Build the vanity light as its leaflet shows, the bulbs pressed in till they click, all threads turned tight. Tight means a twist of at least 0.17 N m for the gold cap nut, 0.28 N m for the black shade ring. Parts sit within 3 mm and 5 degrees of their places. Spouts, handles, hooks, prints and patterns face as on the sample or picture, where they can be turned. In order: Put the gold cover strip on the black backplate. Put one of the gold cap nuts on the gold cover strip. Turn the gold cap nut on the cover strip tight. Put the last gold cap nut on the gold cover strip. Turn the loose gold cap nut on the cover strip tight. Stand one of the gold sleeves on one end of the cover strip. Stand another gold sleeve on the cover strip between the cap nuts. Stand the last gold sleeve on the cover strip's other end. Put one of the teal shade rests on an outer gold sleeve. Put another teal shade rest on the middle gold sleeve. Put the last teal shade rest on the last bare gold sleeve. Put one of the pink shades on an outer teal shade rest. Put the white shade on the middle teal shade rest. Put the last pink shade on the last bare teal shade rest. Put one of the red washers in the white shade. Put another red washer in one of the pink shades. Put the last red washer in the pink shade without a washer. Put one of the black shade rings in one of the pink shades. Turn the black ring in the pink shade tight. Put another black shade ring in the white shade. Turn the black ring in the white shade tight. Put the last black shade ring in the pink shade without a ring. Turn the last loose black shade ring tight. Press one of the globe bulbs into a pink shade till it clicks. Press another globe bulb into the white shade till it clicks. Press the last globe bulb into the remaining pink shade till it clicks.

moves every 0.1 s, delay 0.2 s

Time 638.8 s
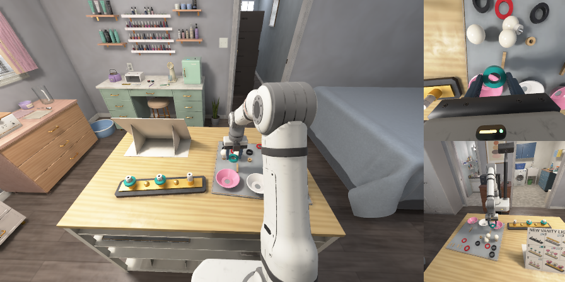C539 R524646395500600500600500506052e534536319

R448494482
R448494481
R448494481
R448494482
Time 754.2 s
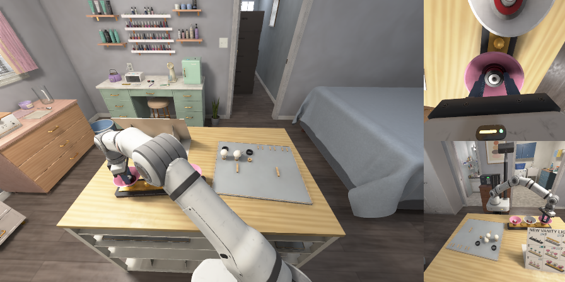C539 R400651365500600500526500403041e471564313

R500500500500511500500
R500500500500509500500
hold
R500500500500503500500
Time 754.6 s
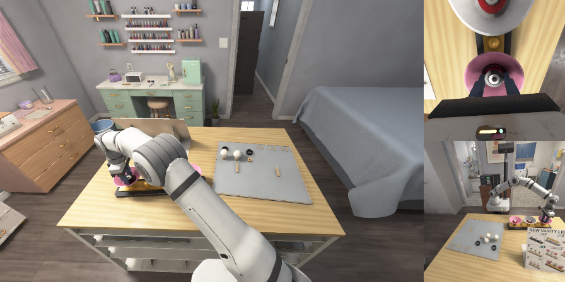C539 R400651365500600500511500401041e471564313

hold
hold
hold
R500500500500502500510
R500500500500502500508
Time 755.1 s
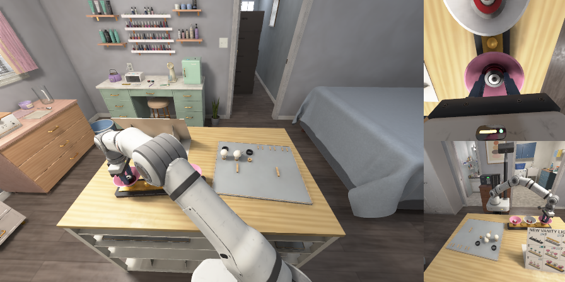C539 R400651365500600500508500400041e471564313

hold
hold
R500494500
R500484500
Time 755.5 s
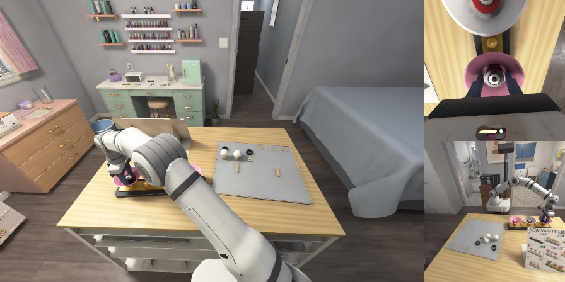C539 R400651365500600500507500400049e471564313

R502477500500499500500
R504477502500498500500
R512482507500492500500
R525488515500482500500
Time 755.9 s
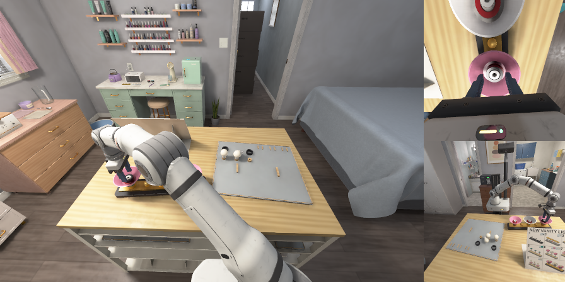C539 R400644365500600500507500400049e472562312

R537493521500474500507
R543497525500469500500
R545499526500466500500
R546499527500466500500
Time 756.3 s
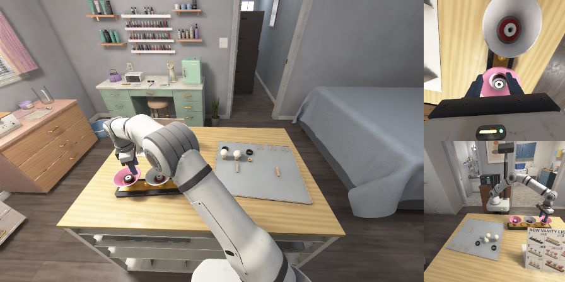C539 R412640372500600500535500406055e478556313

R547499527499466499500
R547500528499467499500
R547500528500467500500
R548500527500467500500
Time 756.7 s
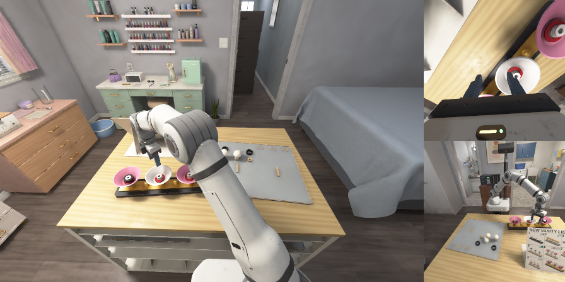C539 R431640384500600500576500435056e488551318

R547499527500466500500
R547500527500466500500
R547500528500467500500
R547499527500467499500
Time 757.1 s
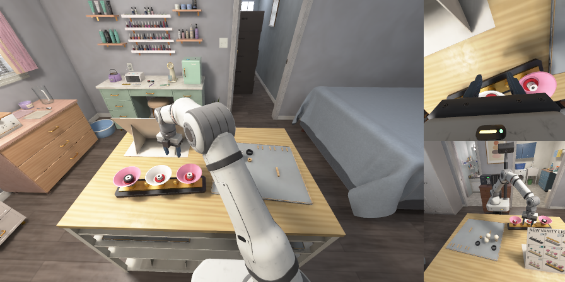C539 R454640397499600500599501484056e500549324

R547500527500467499500
R547500528500467500500
R547500528500466500500
R547500527500466500500
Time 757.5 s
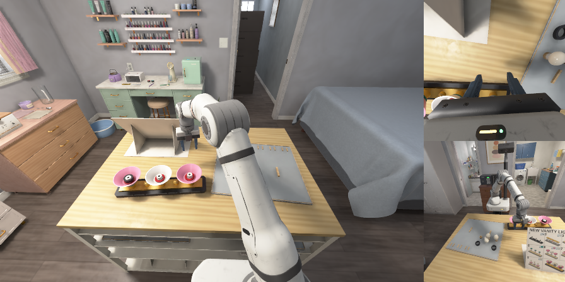C539 R472640408500600500597500526056e507549328

R547500527500467500500
R547500528500467500500
R546505527500465500500
R545511526501464500500
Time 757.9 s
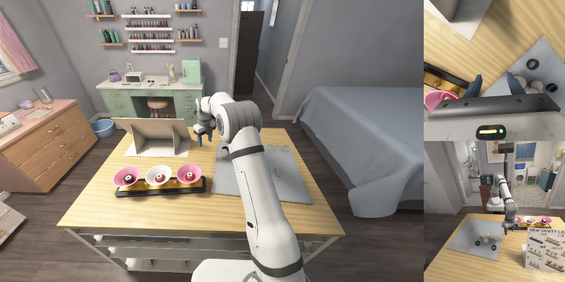C539 R492640420500600500573501568056e516553334

R543520524501464500500
R539528523500463500500
R532532519500466499500
R524531514500472499500
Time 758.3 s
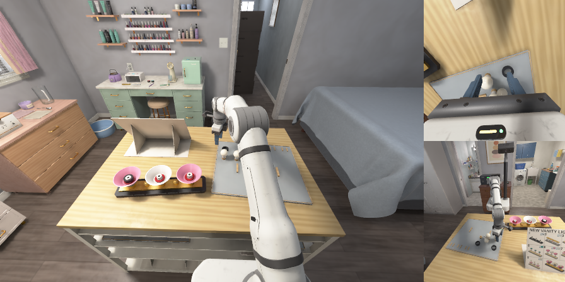C539 R512648432499600500522500597056e526563344

R516524509501480500500
R509515505501489500500
R504506502500495500500
hold
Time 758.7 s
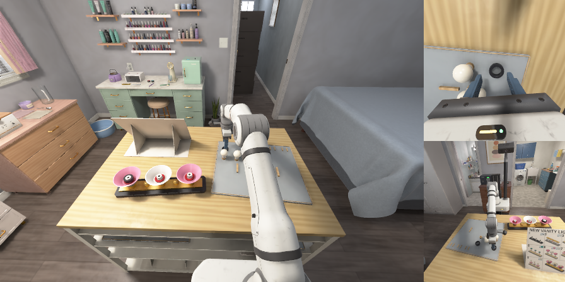C539 R520658436500600500493500600056e529569349

R500500500
hold
hold
R499508501
R499517502501500500500
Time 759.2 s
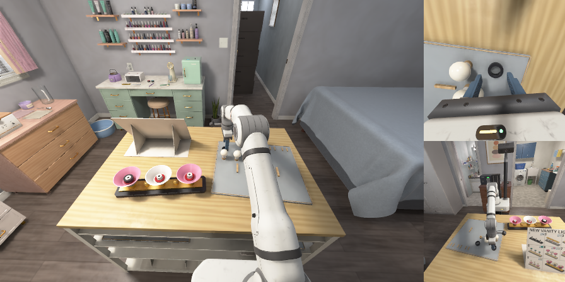C539 R520659437500600500490500600056e530571349

R499521502
R500517501
R500512500
R500507500
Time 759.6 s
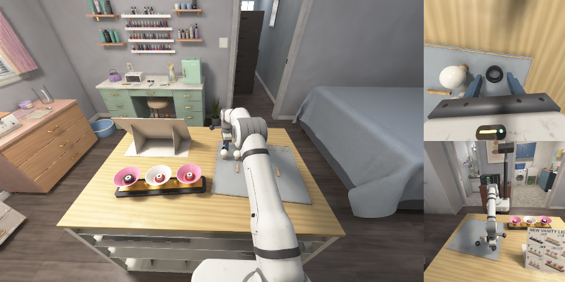C539 R520666438500600500490500600056e530574351

R500503500
hold
hold
R500499500500500500481
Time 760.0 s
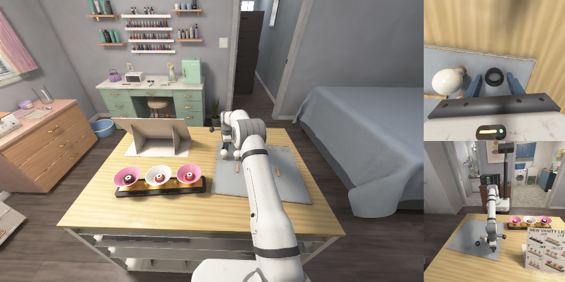C539 R520668438500600501490499600056e529575352

hold
hold
R500500499
hold
hold
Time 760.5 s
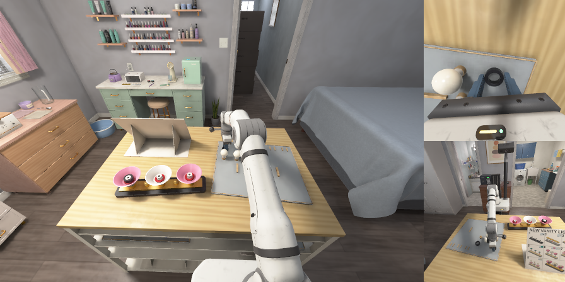C539 R520668438500600500490500600042e529575352

hold
R500500500500500500495
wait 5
R500489500
R499478499500499500500
R495471495500495500500
R489472490500490500500
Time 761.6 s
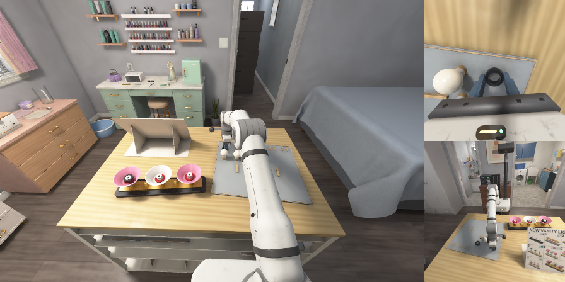C539 R520665437500600501490499600041e530573350

R481469484500483500500
R475466477499477500500
R469466471499474500500
R467471469499473500500
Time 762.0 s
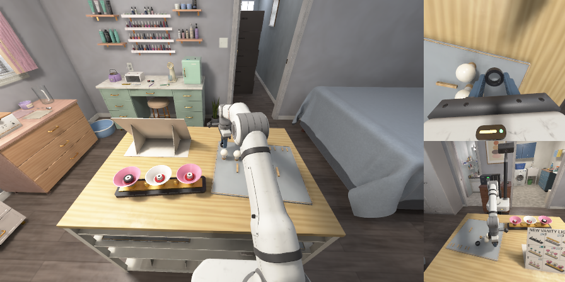C539 R514653432500600501471499596041e526562344

R464478467500472500500
R462484466500472500500
R461490464500473500500
R460495464499473500500
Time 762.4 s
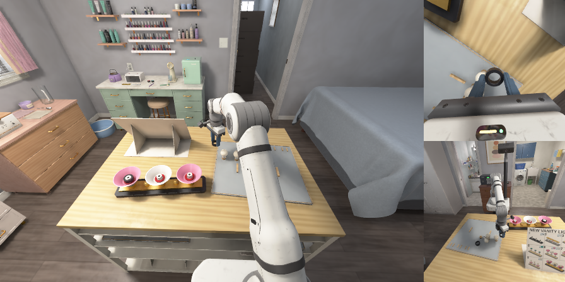C539 R500642419500600501436500577041e520550333

R460499464499474500500
R460500464499474500500
R460500463500474501500
R460499464500474501500
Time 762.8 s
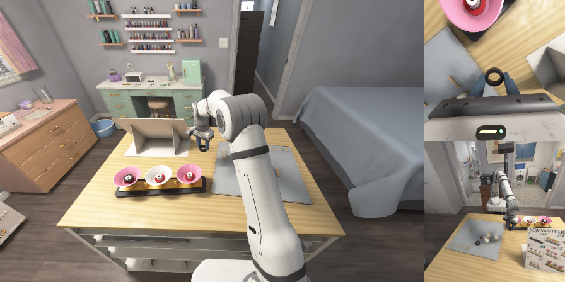C539 R483640403501600500411501546041e513543324

R460499464499474500500
R460500464499474500500
R460500464500474500500
R461500464500474501500
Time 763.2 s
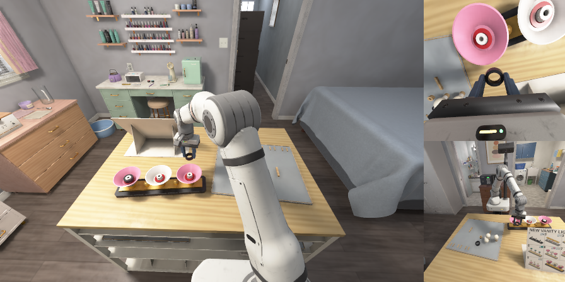C539 R466640388501600500400501509041e506539315

R460500464499474500500
R461500465499475500500
R466500469500478500500
R473499475500482501500
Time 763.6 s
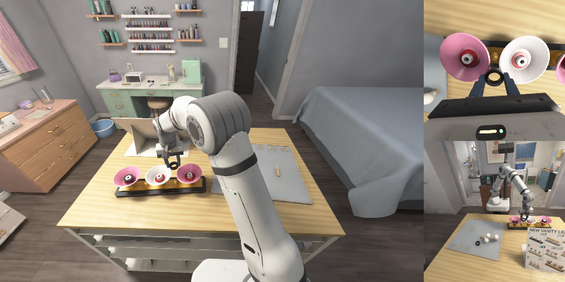C539 R451640375500600500403500475041e501538310

R483499484499488501500
R491500492499494500500
R497500497500498500500
hold
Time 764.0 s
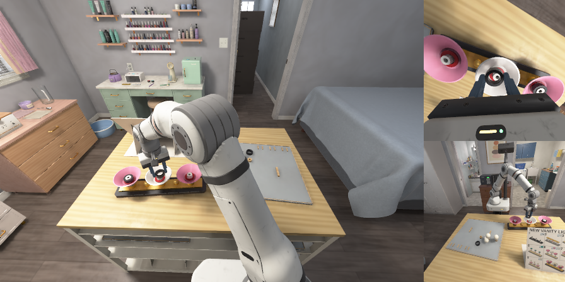C539 R439640364500600500413500450041e496538305

hold
hold
R496505509
R492509516
